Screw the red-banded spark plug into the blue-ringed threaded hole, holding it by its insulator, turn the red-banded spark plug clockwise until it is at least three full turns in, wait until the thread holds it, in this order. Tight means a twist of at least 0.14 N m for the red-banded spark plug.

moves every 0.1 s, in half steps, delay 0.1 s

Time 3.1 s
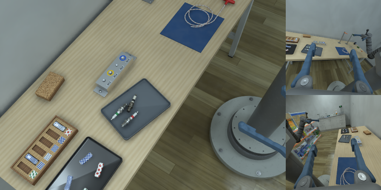C561 R563672478463516408407504538124e642723528 L564664331443516581579484559124e655713300

hold
L489508508499498497500
L472522519498494492500
L446540535496490486500
L423556547493484478500
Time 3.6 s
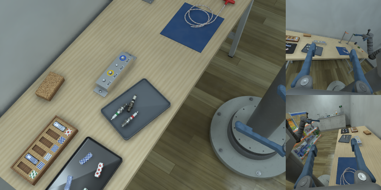C561 R563672478463516408407504538124e642723528 L560667333442519579577482561124e654713300

L405568556491476470500
L397574558489468465460e455492483
L393576557488462462460e444486477
L391576556487456461460e426480472
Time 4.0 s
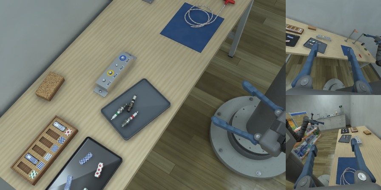C561 R563672478463516408407504538124e642723528 L543678343436534569563472573084e648712297

L391574551487450461460
L392572547486446463460
L396568542485442465465e376462477
L401566538486440467500e360456487
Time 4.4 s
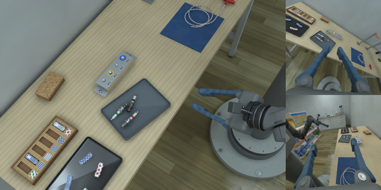C561 R563672478463516408407504538124e642723528 L526691351430554546534467588014e631707292

L416554530487446473500e370444485
L438540519490458481500e398432475
L456526515493470487500e421412461
L467522512494476490500e434388449
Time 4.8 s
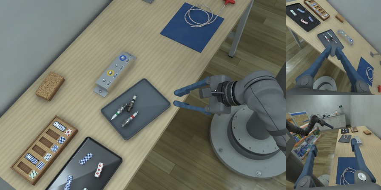C561 R563672478463516408407504538124e642723528 L514698356428565525506471595014e613697289

L471520512496478491500e434370449
L474522507496478491500e435360456
L475522505496480491500e434362470
L474522502496480491500e436368484
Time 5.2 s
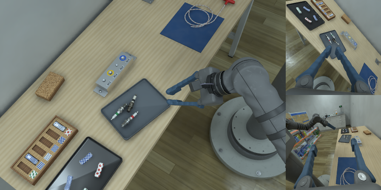C561 R563672478463516408407504538124e642723528 L509701359429569514493473596014e601676282

L476522499496480491500e438376497
L476520499497480494500e439388508
L479520498495480493500e441400518
L478520499495480493500e440420527
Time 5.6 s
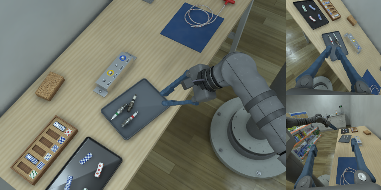C561 R563672478463516408407504538124e642723528 L505705359431572505481476595014e591657283

L477518501495480493500e441438534
L464530508492470489500e418442561
L447544515487458486500e388450597
L431558520483446484500e368458634
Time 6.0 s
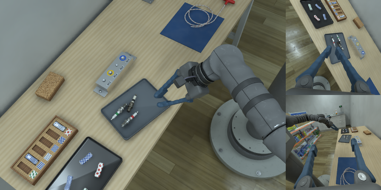C561 R563672478463516408407504538124e642723528 L500710360435576491465481592014e578647292

L425568522479440484500e367462662
L424578523478438486500e376468683
L423588525477440488500e391480698
L434590522481452492500e421500675
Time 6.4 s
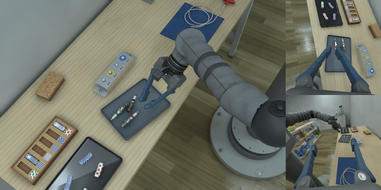C561 R563672478463516408407504538124e642723528 L487723363450578463436495576014e557642319

L449584519488470498500e451522630
L468570513494484499500
L482558509
L493538505
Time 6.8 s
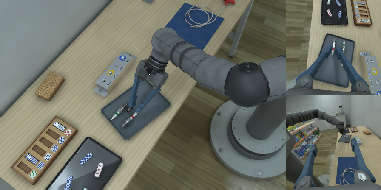C561 R563672478463516408407504538124e642723528 L480734366457577452425501567014e551646336

L498522504
hold
hold
hold
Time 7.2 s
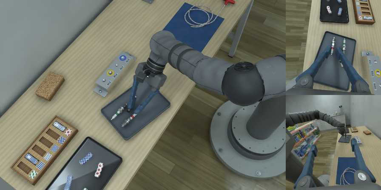C561 R563672478463516408408504538124e642723528 L480737366457577452426500567014e551648337

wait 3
L500516496
L498530495
L498540495
L498536495
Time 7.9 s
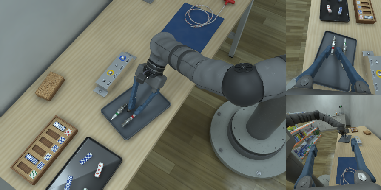C561 R563672478463516408407504538124e642723528 L480740365458577452425501567014e551651338

L491526482
L485516469
L485508469
L490506481
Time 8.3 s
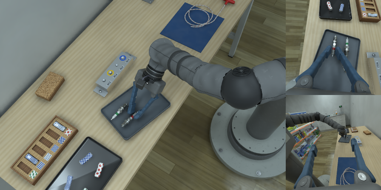C561 R563672478463516408407504538124e642723528 L478744362457577452426501567014e551653336

L496508491
L498510499
hold
hold
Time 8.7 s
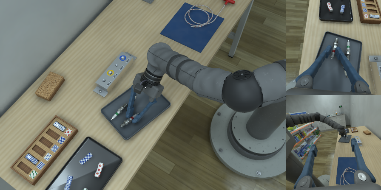C561 R563672478463516408407504538124e642723528 L477745361457577452426500567014e552654336

L500504500
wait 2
L500504500500500500493
L500504500500500500493
L500504500500500500493
hold
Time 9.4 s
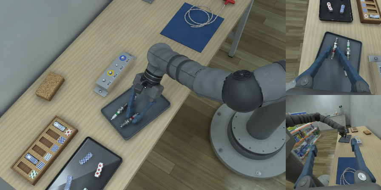C561 R563672478463516408407504538124e642723528 L477745361457576452426500567011e552654336

L500504500500500500494
L500504500500500500495
L500504500500500500495
L500504500500500500495
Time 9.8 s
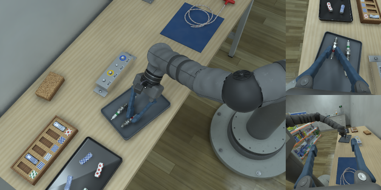C561 R563672478463516408407504538124e642723528 L477745361457576452426500567009e552654336

hold
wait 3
L502494501
L501484503
L499464511504498500500
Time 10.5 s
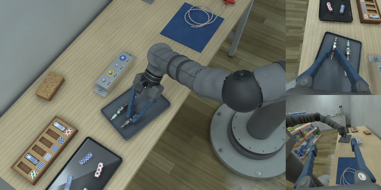C561 R563672478463516408407504538124e642723528 L477745361457576452426500567008e552654336

L496448520510496503500
L493438539526490507500
L488438557539484512500
L487446568551478515500
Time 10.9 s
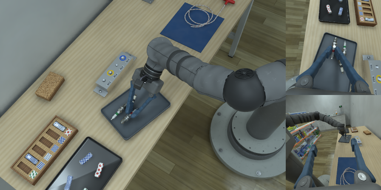C561 R563672478463516408407504538124e642723528 L477737365457579457424493564008e552649333

L488458570555474516500
L487468568558472515500
L488476566558472515500
L487480563558472515500
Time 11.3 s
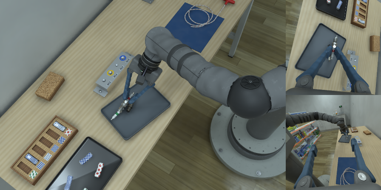C561 R563672478463516408407504538124e642723528 L475730376455586476417469546008e554652328

L490482562557470512500
L488484561556468509500
L488484561557468508500
L491486561557468508500
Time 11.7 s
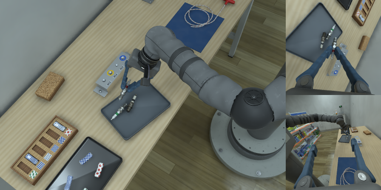C561 R563672478463516408407504538124e642723528 L473727387452587495414453519008e556658325

L491486561557468508500e516544483
L491488559558468506500
L491488561557468503500
L489488560558468501500
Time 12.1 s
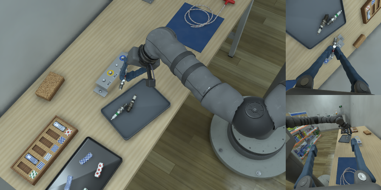C561 R563672478463516408407504538124e642723528 L471725397448584514415449486008e558666323

L489488560558468501500
L491488561557470499500
L492488562557470499500
L492488562558470497500
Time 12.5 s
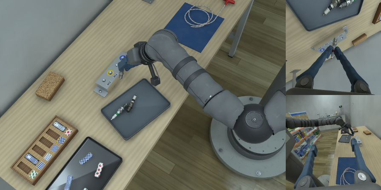C561 R563672478463516408407504538124e642723528 L469723406444577530420459456008e561675324

L492490562559470495500
L491490563559472495500
L493492564558474492500
L494498562553480494500e531582544
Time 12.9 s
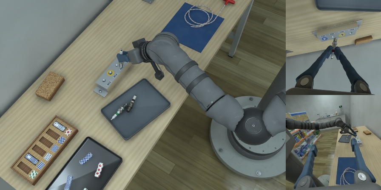C561 R563672478463516408407504538124e642723528 L468722417440567545428480433008e565687328

L496504554544484494500e534582552
L497516539530490495500e531570548
L499522524e523550537
L499518511e515530524
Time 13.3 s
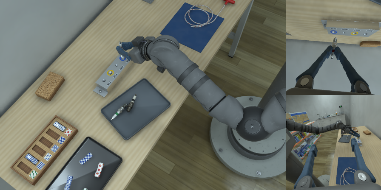C561 R563672478463516408407504538124e642723528 L468723425438557554434499425008e569698335

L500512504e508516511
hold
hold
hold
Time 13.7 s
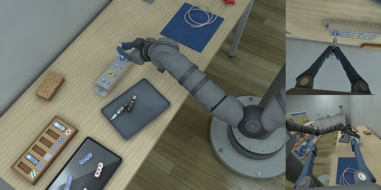C561 R563672478463516408407504538124e642723528 L468725426438557554434500425008e570700337

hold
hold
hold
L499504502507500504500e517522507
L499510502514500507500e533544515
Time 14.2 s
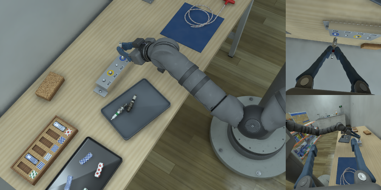C561 R563672478463516408407504538124e642723528 L467725426438556555434501425008e571701337

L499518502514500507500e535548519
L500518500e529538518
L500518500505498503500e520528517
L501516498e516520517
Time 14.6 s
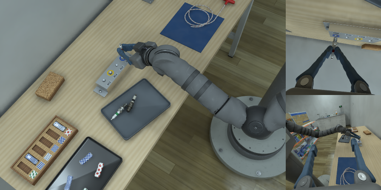C561 R563672478463516408408504538124e642723528 L467727426436551558434503425008e576707340

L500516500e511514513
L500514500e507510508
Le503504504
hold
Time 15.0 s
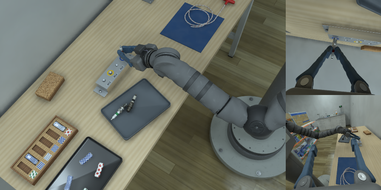C561 R563672478463516408407504538124e642723528 L467730426436550558434503425008e577709341

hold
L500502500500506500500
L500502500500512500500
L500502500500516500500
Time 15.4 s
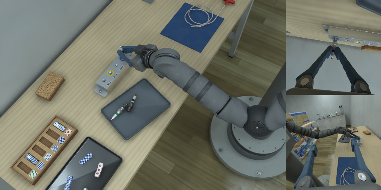C561 R563672478463516408407504538124e642723528 L467730426437550560432503426008e577708341

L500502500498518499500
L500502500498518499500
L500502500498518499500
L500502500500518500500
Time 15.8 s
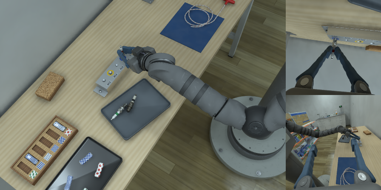C561 R563672478463516408407504538124e642723528 L467730426444550566425503434008e574705339

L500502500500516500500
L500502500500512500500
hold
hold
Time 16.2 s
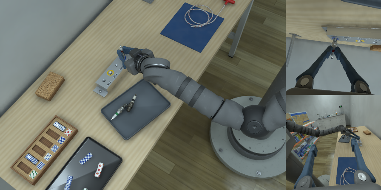C561 R563672478463516408407504538124e642723528 L467730426449550570420503440008e572703338

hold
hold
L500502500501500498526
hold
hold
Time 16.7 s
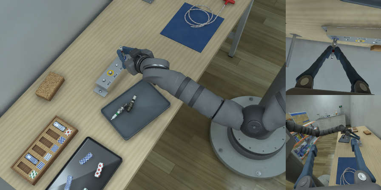C561 R563672478463516408407504538124e642723528 L467730426449550570420503440013e572703338

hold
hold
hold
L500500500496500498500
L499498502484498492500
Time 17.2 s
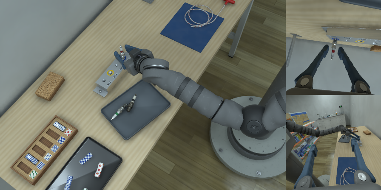C561 R563672478463516408407504538124e642723528 L467730426450550570420504440034e572703338

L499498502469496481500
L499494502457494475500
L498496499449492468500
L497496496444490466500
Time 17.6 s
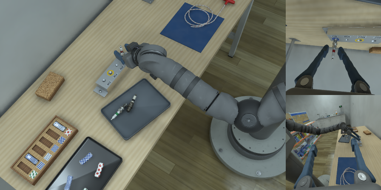C561 R563672478463516408407504538124e642723528 L467730427455569557422501438034e564693341

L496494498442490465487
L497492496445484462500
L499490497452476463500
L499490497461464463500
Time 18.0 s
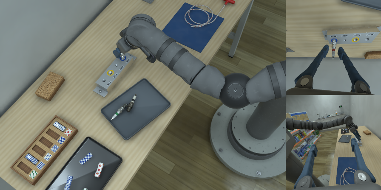C561 R563672478463516408407504538124e642723528 L467729427469590530427498432034e553675356

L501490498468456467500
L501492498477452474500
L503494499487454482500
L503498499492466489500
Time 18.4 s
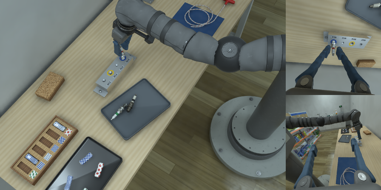C561 R563672478463516408407504538124e642723528 L467728426479597511446498416021e551663375

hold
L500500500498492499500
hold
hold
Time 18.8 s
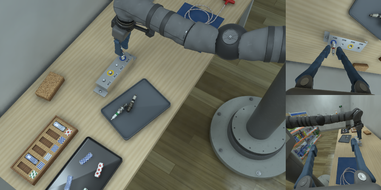C561 R563672478463516408407504538124e642723528 L467728426480598507453497412021e552661379

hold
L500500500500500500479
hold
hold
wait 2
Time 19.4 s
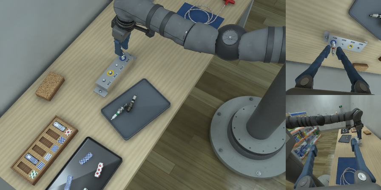C561 R563672478463516408407504538124e642723528 L467728426480598507453497412010e552661379

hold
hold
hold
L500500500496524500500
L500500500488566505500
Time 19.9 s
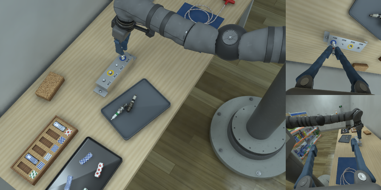C561 R563672478463516408407504538124e642723528 L467728426480598507453497412008e552661379

L500500500480604508500
L500500500474626511500
L500500500471634512500
L500500500471638512500
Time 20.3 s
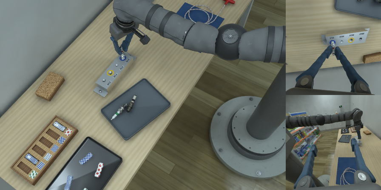C561 R563672478463516408407504538124e642723528 L467728426481598508414487451009e551660378

L500500500471640512500
L500500500471640512500
L500500500473640513500
L502500501473640513500
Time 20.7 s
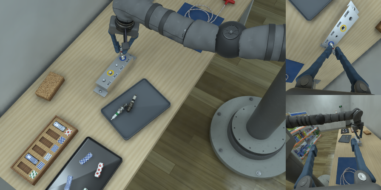C561 R563672478463516408408504538124e642723528 L467728426481598507406480529009e551658379

L502500501473640513500
L502500501472640510500
L502500501472638510500
L502500501472638510500
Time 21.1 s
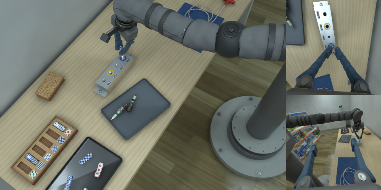C561 R563672478463516408407504538124e642723528 L467728426481598507457485589009e551657379

L502500501474640511500
L503500499474640511500
L503500499472640510500
L503500499472640510500
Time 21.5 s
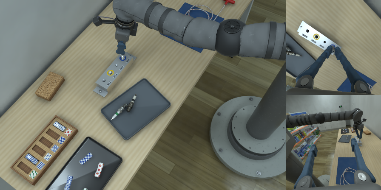C561 R563672478463516408407504538124e642723528 L467728427480598508533499594009e551656378

L503500499472640510500
L501500498472640510500
L501500498471640512500
L501500498471638512500
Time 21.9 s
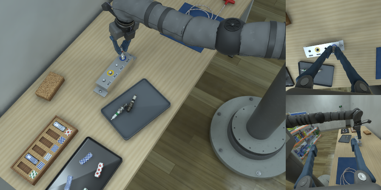C561 R563672478463516408407504538124e642723528 L467728427481598508590514542009e551655379

L501500498471640512500
L501500498471640512500
L501500498473640513500
L501500498473640513500
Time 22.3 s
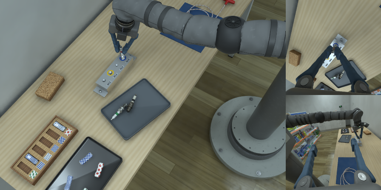C561 R563672478463516408407504538124e642723528 L467728427481598508591520464009e550654379

L501500498473640513500
L501500498471638512500
L501500498477616510500
L501500498486574506500
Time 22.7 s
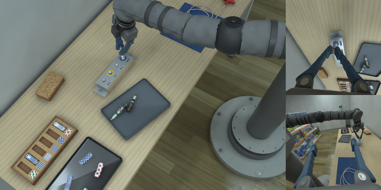C561 R563672478463516408407504538124e642723528 L467728426480598508537515408009e550653378

hold
hold
hold
hold
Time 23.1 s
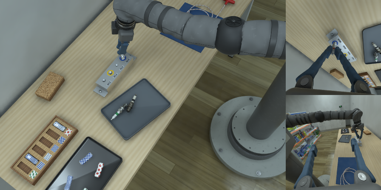C561 R563672478463516408407504538124e642723528 L467728426480598508514511402009e550653377

L500500500498500499513
hold
hold
hold
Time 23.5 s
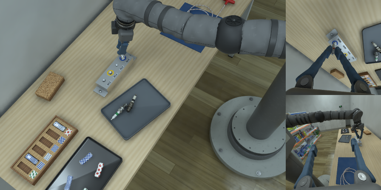C561 R563672478463516408407504538124e642723528 L467728426481598507514510402022e550653379

L500500500503492499500
L500500500509456496500
L500500500517414493500
L500500500523382492500
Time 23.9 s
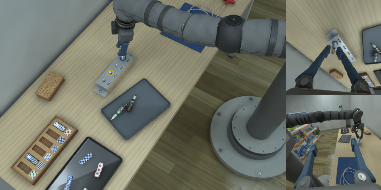C561 R563672478463516408407504538124e642723528 L467728426481598508526513404022e550653379

L500500500525368491500
L498500499526364489500
L500500500528364490500
L500500500528362490500e501512494
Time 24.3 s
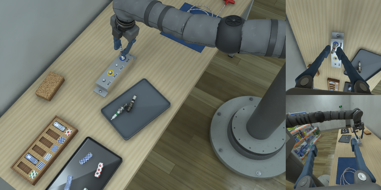C561 R563672478463516408407504538124e642723528 L467728426481598507584520449022e550653379

L500500500528362490500
L500502500528362490500
L500500500526362489500
L500500500526362489500
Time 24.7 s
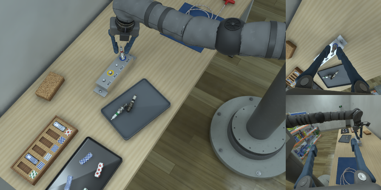C561 R563672478463516408407504538124e642723528 L467728426481598508595517525022e550655378

L500500500526362489500
L500500500526362489500
L500500500528362490500
L500500500528362490500
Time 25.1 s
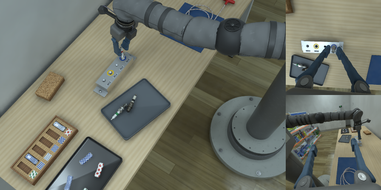C561 R563672478463516408407504538124e642723528 L467728426481598508550503587022e551656378

L500500500528362490500
L500500500526362489500
L500500500526362489500
L500500500526362489500
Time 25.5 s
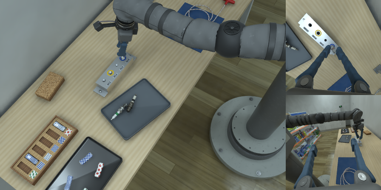C561 R563672478463516408407504538124e642723528 L467728426481598508475487596022e551656378

L500500500526362489500
L500500500526362489500
L500500500526362489500
L500500500528360490500
